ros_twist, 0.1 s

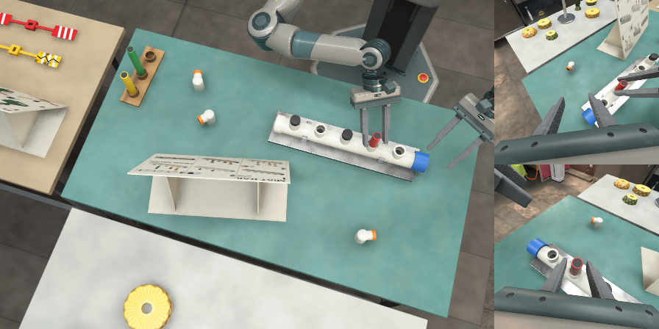R 607 145 115, 50 42 -76, 64 -77 0, 47. L 603 316 212, 58 -20 -78, -33 -94 0, 59. Base. Camera 1235 141 1476, -26 -20 -94, -51 86 -4

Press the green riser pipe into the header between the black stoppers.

right_twist: {linear: {x: 0.000, y: 0.000, z: 0.000}, angular: {x: 0.00, y: 0.00, z: 0.00}}
right_gripper: {position: 0.047}
left_twist: {linear: {x: 0.000, y: 0.000, z: 0.000}, angular: {x: 0.00, y: 0.00, z: 0.00}}
left_gripper: {position: 0.059}
cmd_vel: {linear: {x: 0.000, y: 0.000}, angular: {z: 0.00}}
